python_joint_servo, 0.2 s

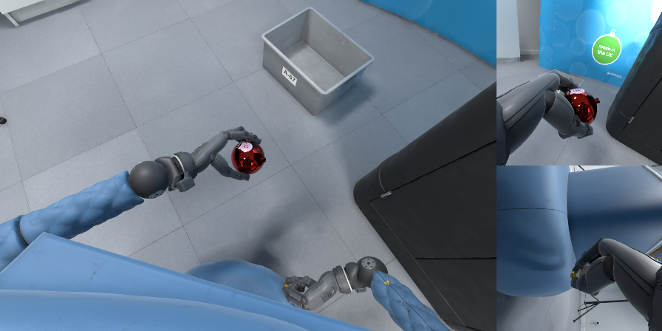R joints 22 28 -46 68 -79 73 -2, 255 -107 216, 7 77 -63, -89 33 31, 2, tips 16 32 124, 24 56 125, 6 44 70, -13 40 62. L joints 16 37 -36 118 16 -17 65, 505 71 437, 11 -80 -59, -99 -2 -16, 71, tips 16 -7 124, 28 -94 125, 6 -96 124, -16 -89 121. Torso joints 9. Head 15 69. Camera 294 14 969, 35 9 -93, 26 -97 0
right.servo_j([0.376, 0.493, -0.800, 1.190, -1.384, 1.281, -0.030])
right.gripper.move(0.002)
right.move_thumb(0.016, 0.032, 0.124)
right.move_index(0.024, 0.056, 0.125)
right.move_middle(0.006, 0.044, 0.070)
right.move_ring(-0.013, 0.040, 0.062)
left.servo_j([0.284, 0.650, -0.630, 2.053, 0.273, -0.293, 1.129])
left.gripper.move(0.071)
left.move_thumb(0.016, -0.007, 0.124)
left.move_index(0.028, -0.094, 0.125)
left.move_middle(0.006, -0.096, 0.124)
left.move_ring(-0.016, -0.089, 0.121)
torso.move(0.009)
head.move(0.260, 1.200)

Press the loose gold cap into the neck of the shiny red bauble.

right.gripper.move(0.000)
right.move_thumb(0.018, 0.041, 0.122)
right.move_index(0.023, 0.050, 0.123)
right.move_middle(0.006, 0.044, 0.067)
right.move_ring(-0.013, 0.041, 0.059)
left.gripper.move(0.056)
left.move_thumb(0.021, -0.044, 0.117)
left.move_index(0.026, -0.068, 0.125)
left.move_middle(0.006, -0.081, 0.124)
left.move_ring(-0.017, -0.089, 0.121)
head.move(0.258, 1.199)
